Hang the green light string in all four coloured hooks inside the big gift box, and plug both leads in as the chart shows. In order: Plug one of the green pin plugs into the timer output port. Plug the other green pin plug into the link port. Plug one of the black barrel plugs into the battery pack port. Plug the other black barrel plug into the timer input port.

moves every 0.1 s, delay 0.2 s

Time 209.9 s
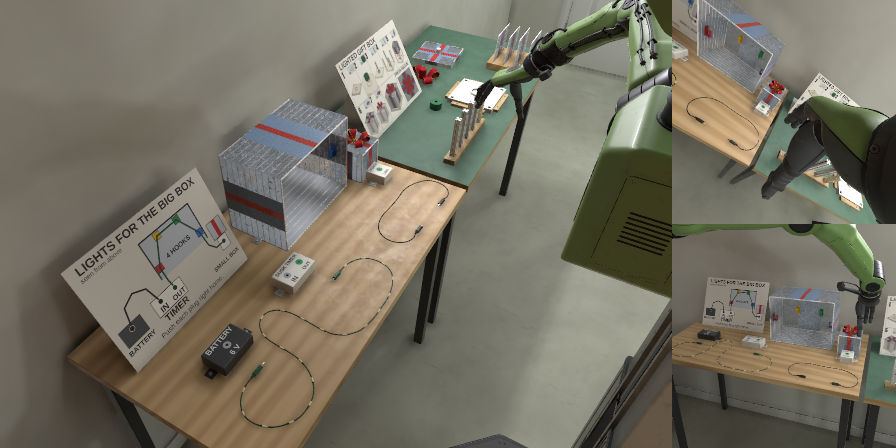C543 R611703580500600500414500550096t515488623i521606624m504606625r487607622e651611516

hold
Rm500498500
Ri498500500m500481499r500489501
Ri496500500m500456485r500458494
Ri495500500m502444462r502436467
Rm502458456r503448447
Ri498500500m502481468r502476456
Rr501496478
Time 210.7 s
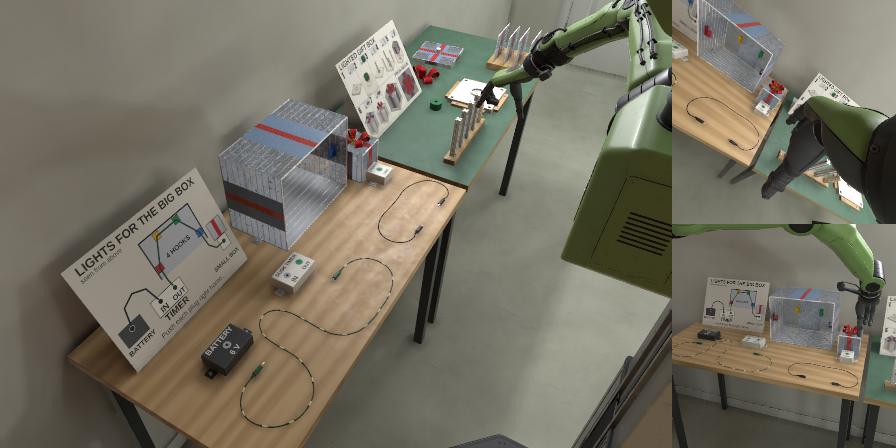C543 R611703580500600500414500550073t515488623i516605624m505548592r489543592e651611516

Rm500499493r500499493
Rm500500495r500500495
B504500499
Rr500501498 B515500495
B530500491
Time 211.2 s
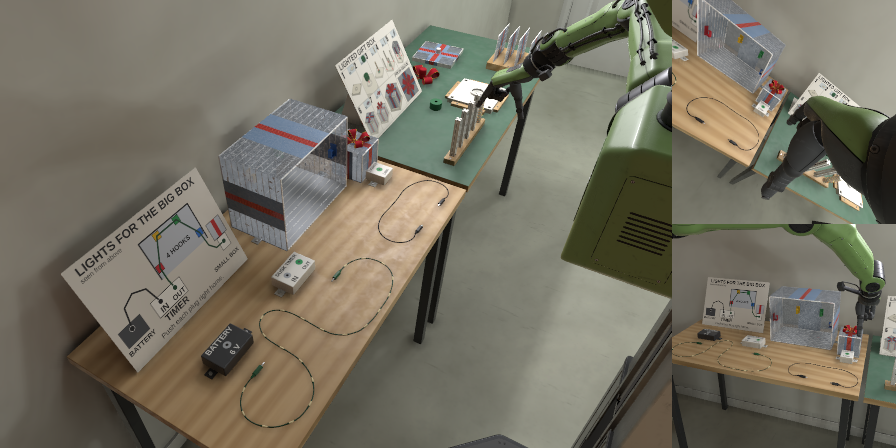C543 R611703580500600500414500550072t515488623i516605624m506544574r490540567e651611516

B544499487
B554499484
B559499482
B560499483
B555499483
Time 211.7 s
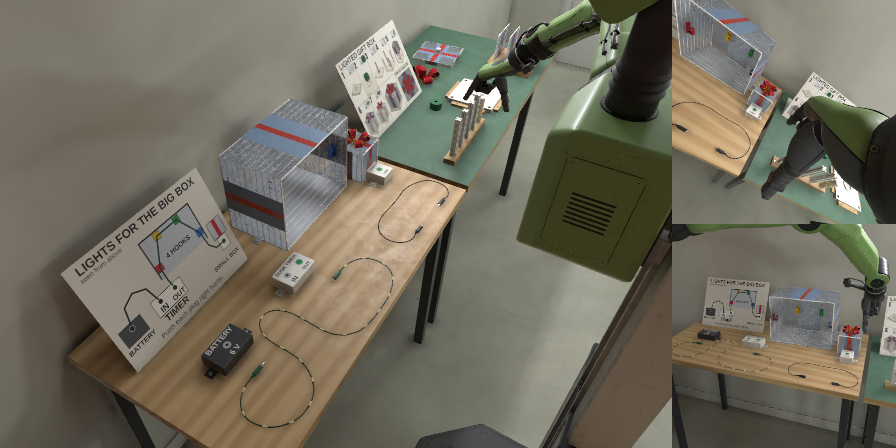C543 R599703593500600500416500555072t515488623i516605624m506544574r490540566e637611527

B546499486
B535500490
B520500495
B506500501
R503498497 B500500514
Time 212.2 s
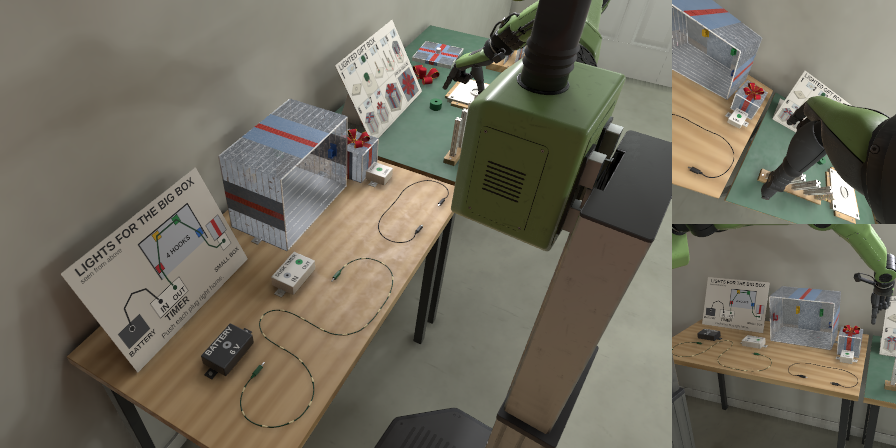C543 R589703606500600500419500558072t515488623i516605624m506544574r490540566e625611537

B499500532
R498499499 B500500549
B500500561
R494501501 B500500566
B500500566
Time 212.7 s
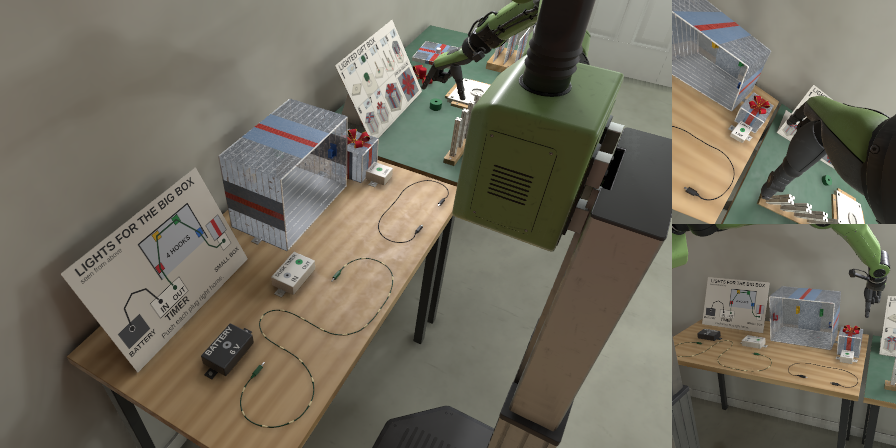C543 R565703605500600500412500547072t515488623i516605624m506544574r490540566e609611542

B500500561
B500500551
B500500536
R500500501 B500500517
R501500501
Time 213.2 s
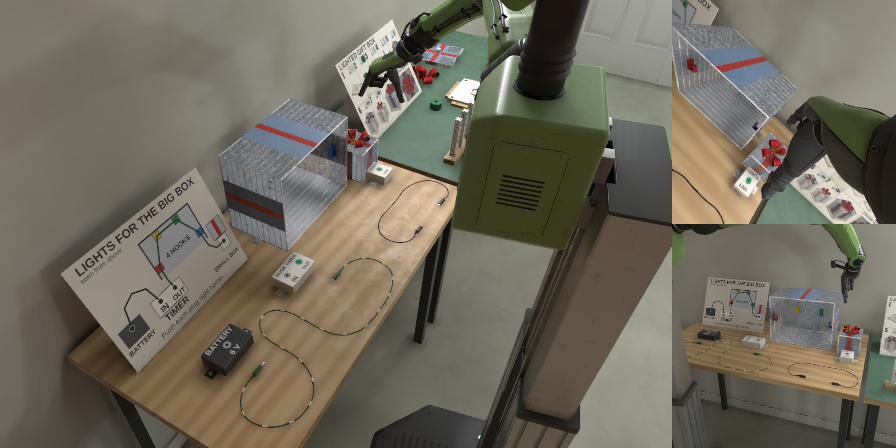C543 R527703597500600500404500528072t515488623i516605624m506544574r490540566e582611545

R503500501
hold
hold
hold
R499500500
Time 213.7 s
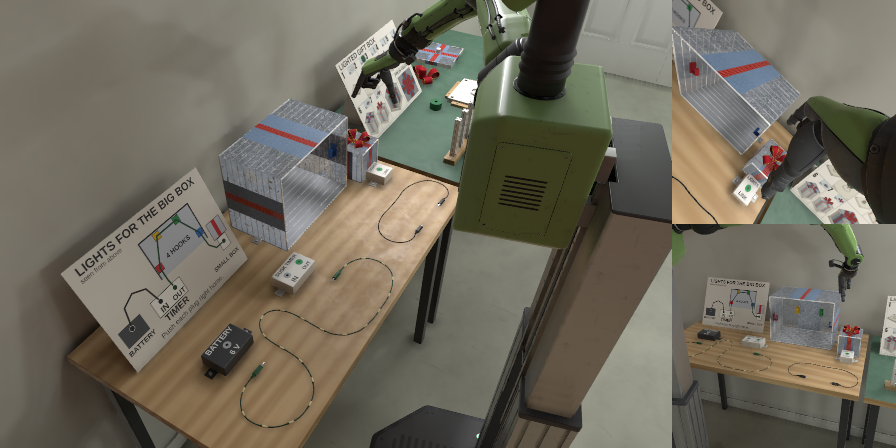C543 R526703598500600500404500528072t515488623i516605624m506544574r490540566e581611545

hold
hold
hold
R499504493500499502500t500502500i500499500
R498509485499499505500t500510501i499491501
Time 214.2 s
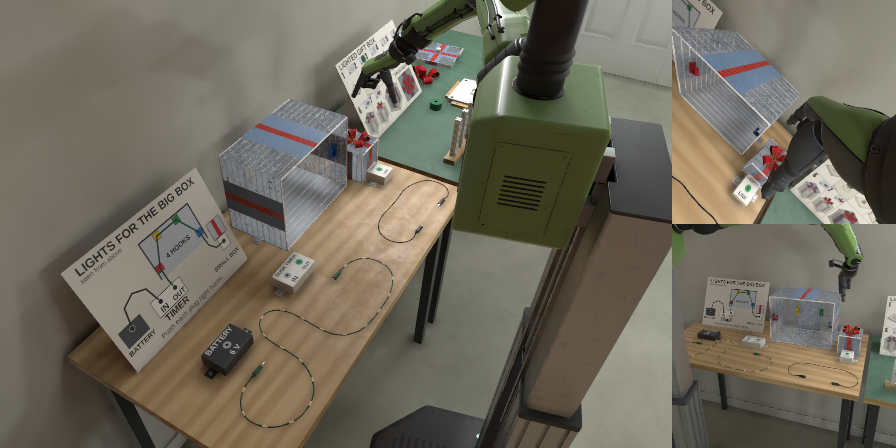C543 R526703598500600500404500528072t515488623i516605624m506544574r490540566e581611545

R497516476499499508500t500513501i500489501
R496521469499499511500t500513499i500485496
R494526461499500512500t500512493i500486490
R492529457499501513500t500513485i500485483
R491530455500503513500t501511485i501489487
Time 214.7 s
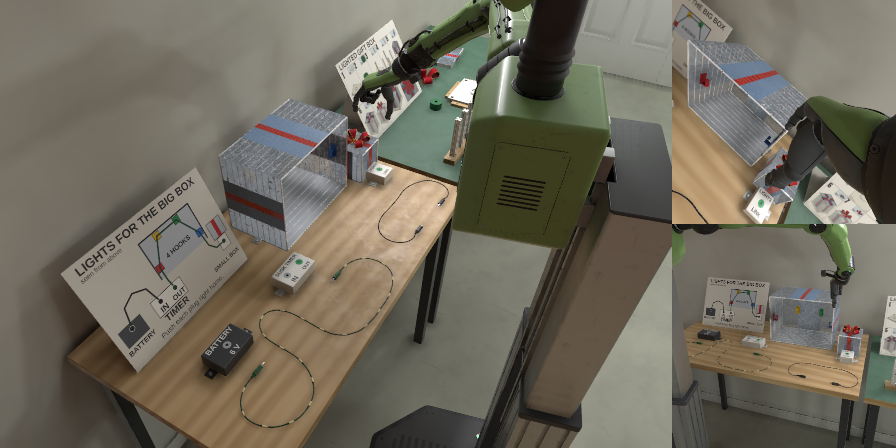C543 R523712584485599498405486527046t515505622i515587621m506544574r490540566e594621543

R490531455500504512500t501512489i501490493
R490531456500505510500t501512495i501490498
R489531456499506508500i501495500
R489531456499507506500t501503499i501495500
R488532457499508504500
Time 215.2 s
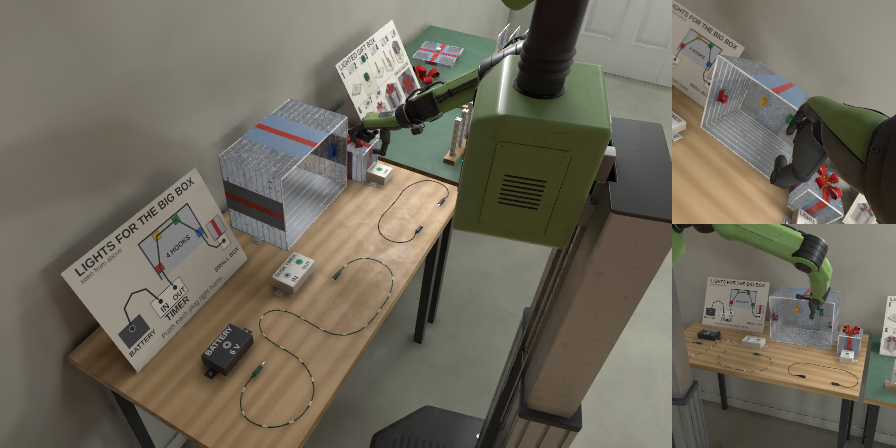C543 R518728560465594500412467534019t517523607i517570608m506544574r490540566e609648530

R488532457498509502500t500499500
R488532457498509500500t500502500
R489532458498508498500t500502500
R489533458497507496500t500501499i500497499m500500499r500500499
R490534459496507494500t500501500i500500499m501500500r501500500
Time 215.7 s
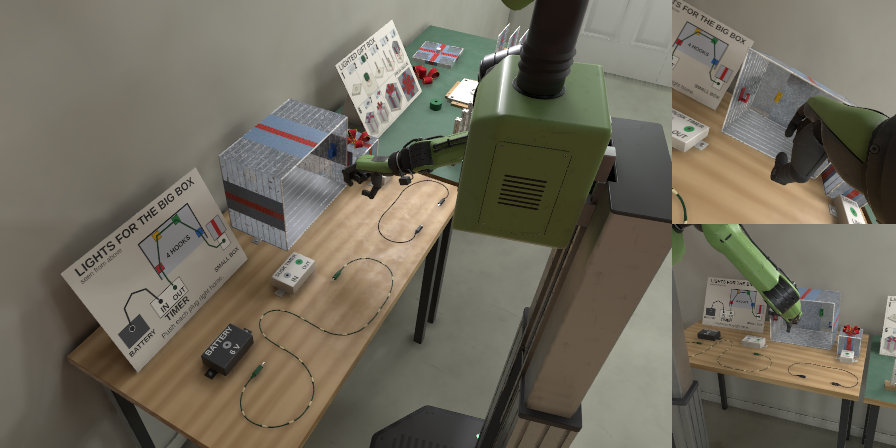C543 R511746538463593504419466549016t517525607i517568608m506544574r490540566e611676507

R490535460496506492500t500501500r501500500
R490535461496504490500i500501500m500500501r500500501
R491535463496503488500
R492532467496502488500r499500500
R494528472496500490500
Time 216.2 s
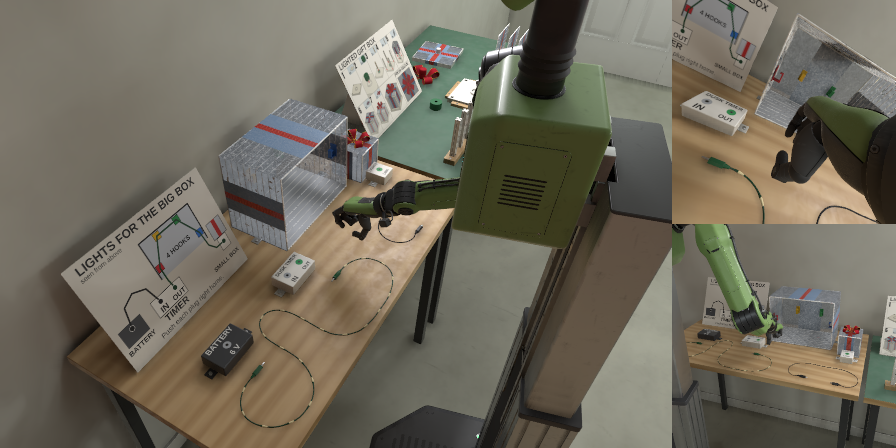C543 R506765517479598500421483558014t517526606i517567607m506543574r490540566e600692484

R496521480497500492500
R498513487498500494500
R499506493
R500503497
R500500499500500500500
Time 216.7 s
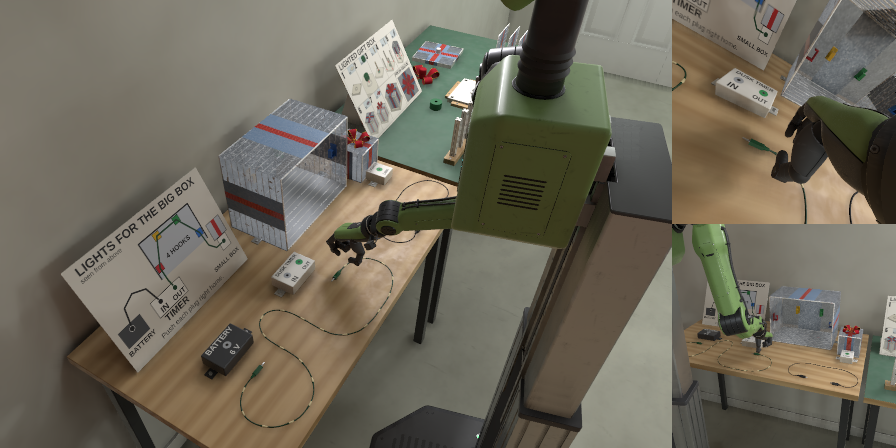C543 R504775507492600495419496559014t517526606i518567607m506543574r490540566e592696476

hold
R500500500
hold
R499501500
R497504497t500503499i500498499m500500499r500500499
R494508493499500500500t500501500i499500500m500501500r501500500
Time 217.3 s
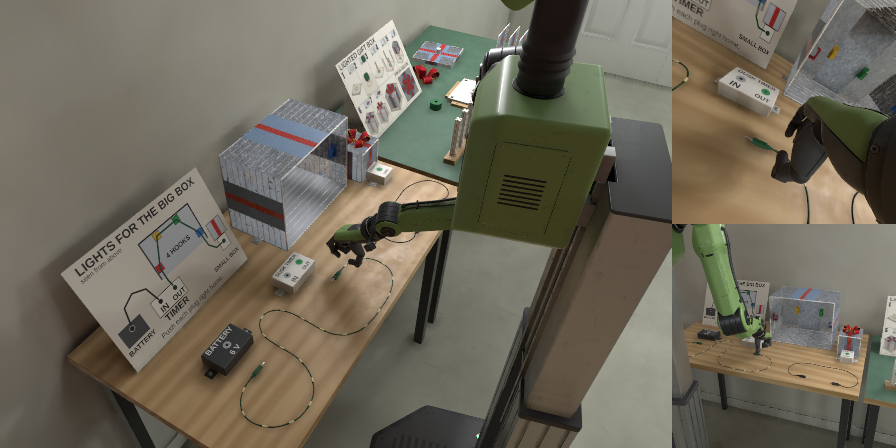C543 R504775507492599495419496559014t517526606i518567607m506543574r490540566e591696476

R491511490499499500500t500502500i500498500m500500499r500500499
R490513489499499500500t501504499i501496499m500500497r500500498
R492514491499499500500t501505498i501494498r500500497
R494514493t500499501i500501501m500500501r500500501
R496512496499500500500
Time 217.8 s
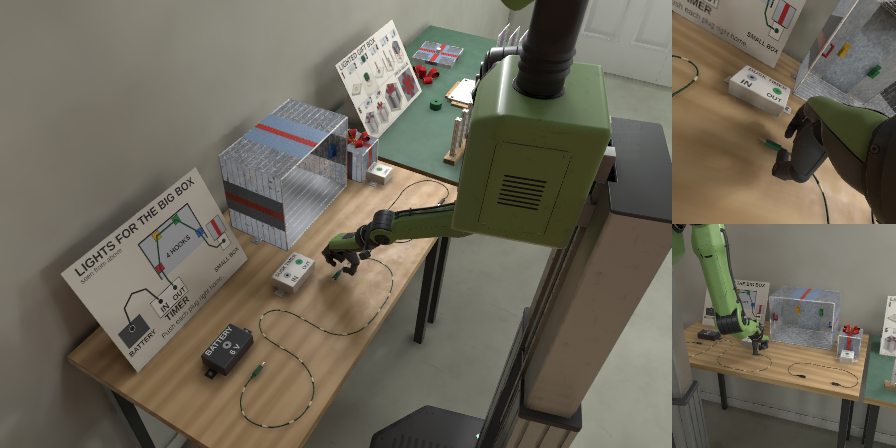C543 R500781503492599492418498557008t518531605i518563606m506544571r490540564e585698473

R498509498
R500505499m500500501
hold
Rt500504500i500495500
Rt500505500
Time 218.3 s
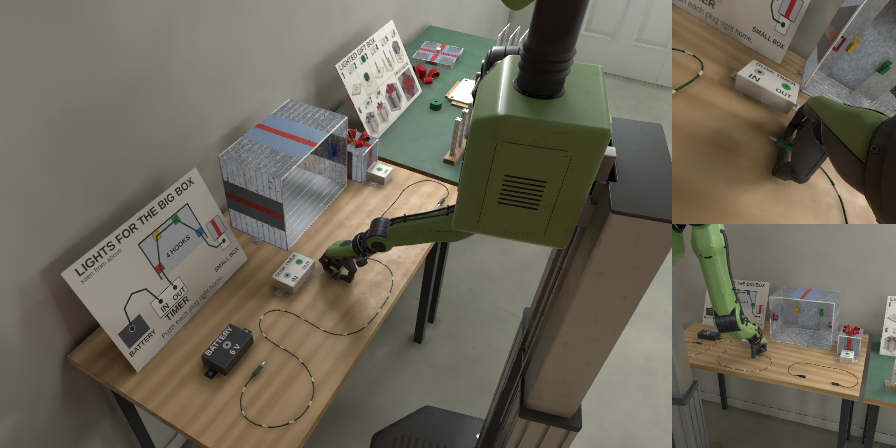C543 R499785501492599492418498557011t517528606i518566608m506543574r490540566e582698472

Ri501495500
Ri501495500
Ri501495500
Ri500495500
Rt501502500i500497500
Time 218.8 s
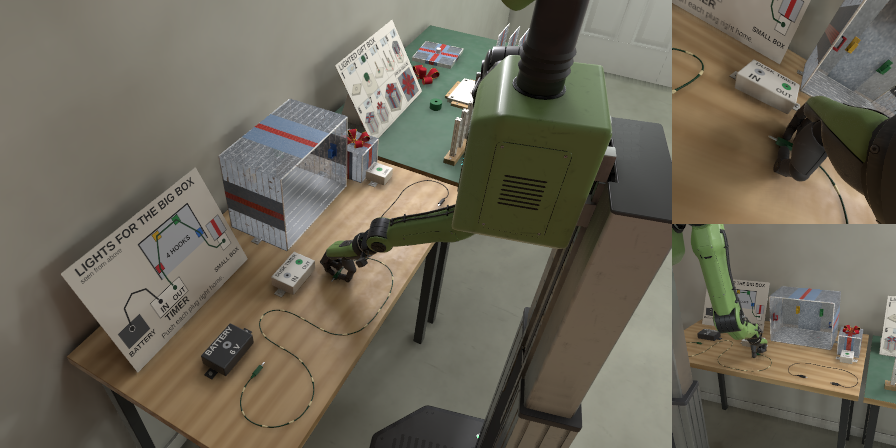C543 R499785501492599491418498557003t517533606i519559608m506543574r490540566e582698472

Rt501500500i500499499
Rt501502499i501497498m500500498r500500498
Rt501504498i501495497m500500497r500500497
Rm500500497
R501498500t500505498i501494498m500500497r500500497
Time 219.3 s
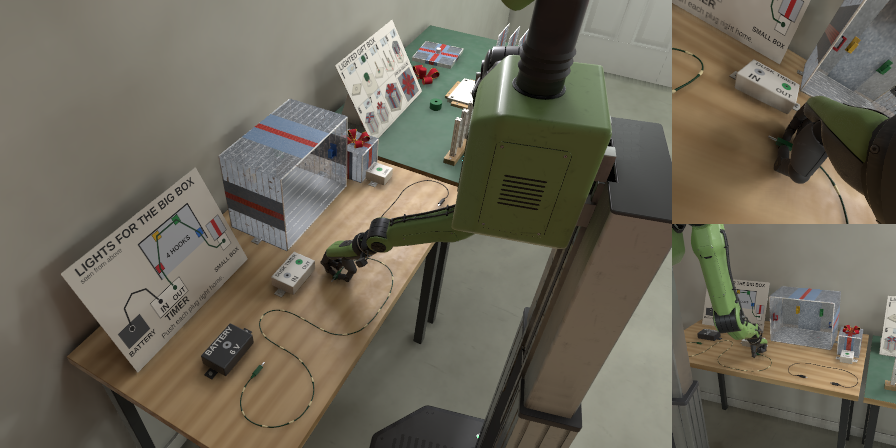C543 R499785501492599491418498557001t518534606i519557607m506543572r490540564e582698472

R501494500t500505498m500500497r500500497
R500491501t500506498m500500497
R500491501i501494497m500500497r500500497
R501491501
R502489502t501507497i501493497m500500497r500501497
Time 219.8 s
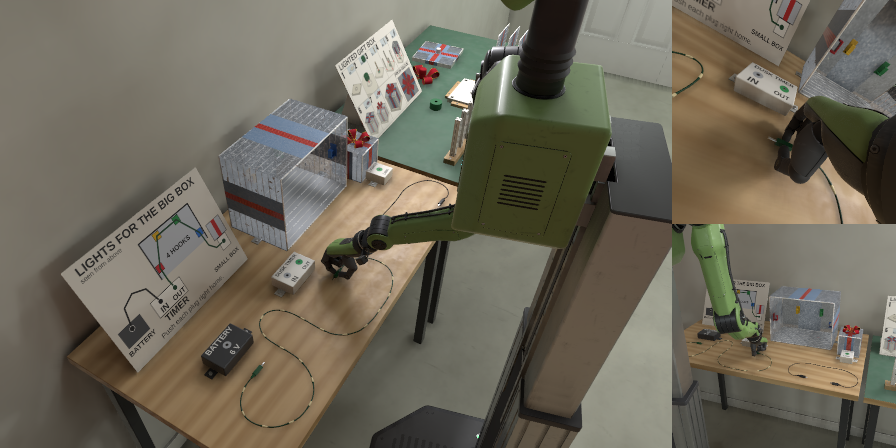C543 R499782502492599492418498558000t517534606i519556608m506544568r490540560e584698472

R502486503501500500500
R502484503m500500497r500501498
R502485502
R502487502t501505498i500496498m500501499r500501500
R502492501500500500500m500501501r500501501
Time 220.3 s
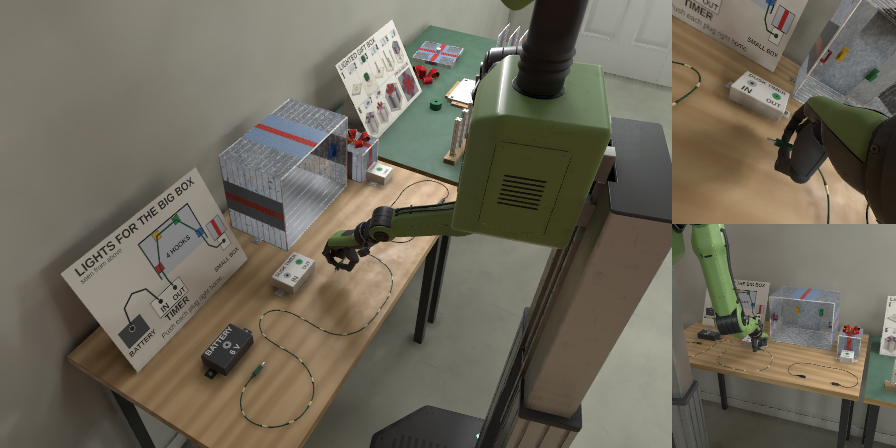C543 R500775503492599493418497558000t517535606i520555608m506544564r490541557e589697473

hold
Rt501506497i501495497
R499500500500500500500t501507497i501493497
Ri501493496m500500499r500501499
hold
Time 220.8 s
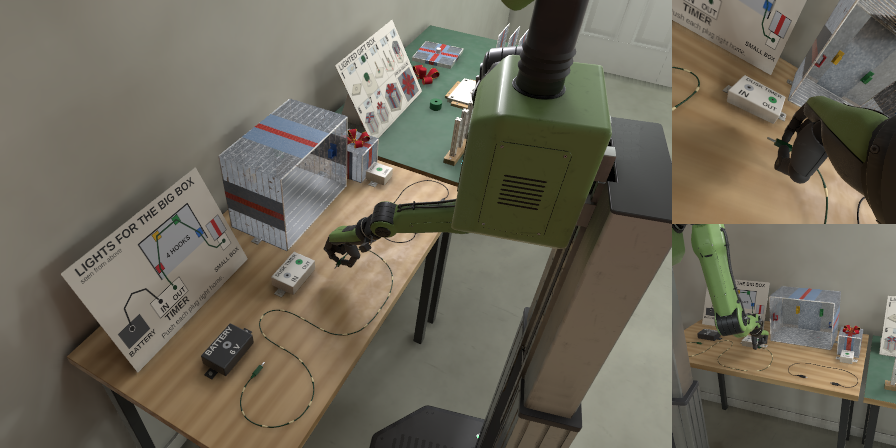C543 R501773503492599493419497558000t518535606i519555608m506545565r490542558e590697474

R500496502t501509496i501492495
R501490506500501501500t501510495i502491494m500500502r500499501
R501481511501502501500i502490494r500499502
R501473516501503501500t501511495m500500503
R501465522502505502500t501511494i501489493
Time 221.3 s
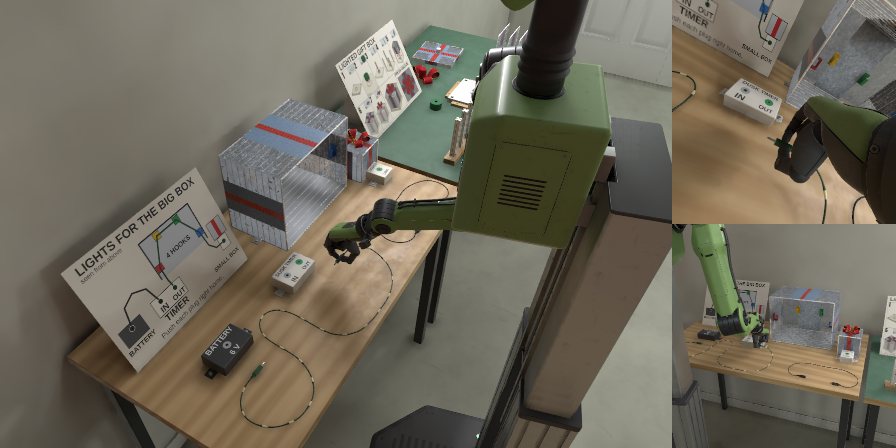C543 R501768506491599494420496559000t518535606i520555609m506544565r490542558e592696476

R501460526502506502500
R501457528503506501500t501512493i502488492
R502457529504506500500
R502457529504507500500t502514492i503487491m500500499
R503457530505507500500
